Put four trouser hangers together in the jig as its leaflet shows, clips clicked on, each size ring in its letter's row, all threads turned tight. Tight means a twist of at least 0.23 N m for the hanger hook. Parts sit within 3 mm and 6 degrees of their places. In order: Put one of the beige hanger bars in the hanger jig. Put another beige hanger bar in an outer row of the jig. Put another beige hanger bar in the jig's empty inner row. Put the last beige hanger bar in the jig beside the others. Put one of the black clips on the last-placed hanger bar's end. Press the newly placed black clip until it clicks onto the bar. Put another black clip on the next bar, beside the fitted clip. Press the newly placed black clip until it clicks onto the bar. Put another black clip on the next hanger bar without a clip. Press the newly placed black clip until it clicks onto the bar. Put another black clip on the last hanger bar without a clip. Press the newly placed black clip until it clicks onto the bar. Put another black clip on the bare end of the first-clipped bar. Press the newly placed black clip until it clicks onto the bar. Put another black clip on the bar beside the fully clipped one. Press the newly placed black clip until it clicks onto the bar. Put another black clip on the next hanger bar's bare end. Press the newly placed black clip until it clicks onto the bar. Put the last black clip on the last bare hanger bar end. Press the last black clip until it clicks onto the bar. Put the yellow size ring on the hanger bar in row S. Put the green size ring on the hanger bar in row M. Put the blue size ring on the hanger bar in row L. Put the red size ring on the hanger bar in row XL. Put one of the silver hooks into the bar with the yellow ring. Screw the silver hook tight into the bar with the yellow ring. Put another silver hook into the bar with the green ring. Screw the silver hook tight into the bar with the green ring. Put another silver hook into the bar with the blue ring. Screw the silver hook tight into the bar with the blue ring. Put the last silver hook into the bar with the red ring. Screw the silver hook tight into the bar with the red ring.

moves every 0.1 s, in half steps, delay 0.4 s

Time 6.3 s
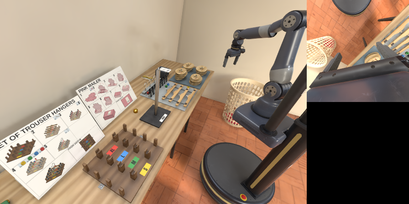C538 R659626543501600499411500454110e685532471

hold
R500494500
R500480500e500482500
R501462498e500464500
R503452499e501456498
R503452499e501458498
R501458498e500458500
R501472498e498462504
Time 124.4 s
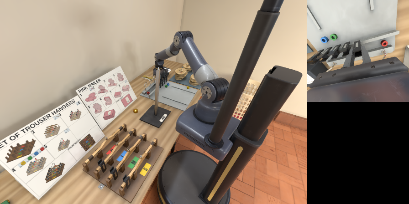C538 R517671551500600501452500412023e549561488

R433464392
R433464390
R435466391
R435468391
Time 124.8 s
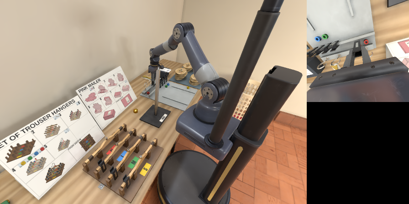C538 R504660532500600501452501412023e543549475

R434472388
R436474384
R438476383
R440478384
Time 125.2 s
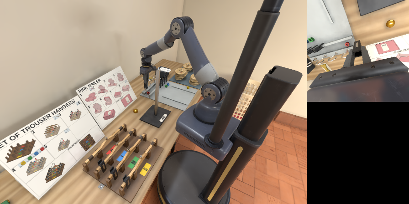C538 R492653511500600501452501412023e539543464

R442480385497500501500
R443484383
R444486381
R444488379
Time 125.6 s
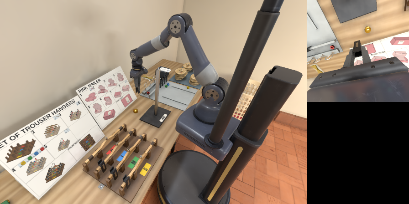C538 R476647484501600501452501412023e534538447

R447490378
R451492380
R451496378
R451500378
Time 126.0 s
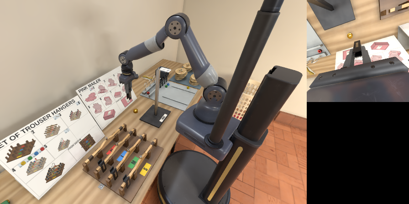C538 R463644458501600501452501412023e529538435

R453502379
R456504377
R457506376
R460508379497500501500
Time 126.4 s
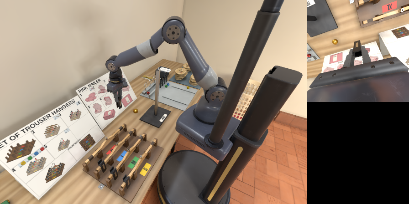C538 R452643431501600501452501412023e523541423

R462510378
R461514375
R464516379
R467522378
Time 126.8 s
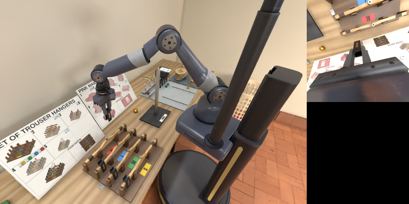C538 R442644405501600501452501412023e517549410

R472532395
R479542420
R490542452
R498534480
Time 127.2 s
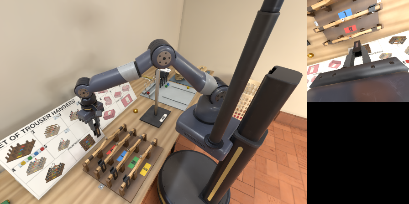C538 R434648378501600500452501413023e510562396

R501516498
R502506501
hold
hold
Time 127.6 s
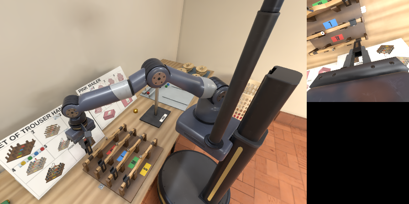C538 R430657363500600500452501413023e506573390

hold
hold
R503498503
hold
R503498503
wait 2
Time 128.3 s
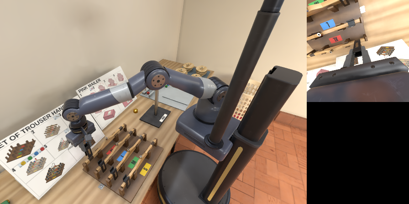C538 R430658363500600500452500412023e506574390

hold
R503500499501500503500
R503504497503500503500
R503504497503500503500
R504506500
